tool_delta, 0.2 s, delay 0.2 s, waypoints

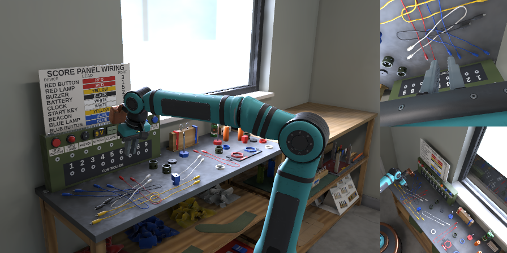R -221 446 1188, -23 94 27, -75 1 -67, 16. Camera 1508, 0 28 96, 100 -1 0

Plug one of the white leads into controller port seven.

R535567584496478495500
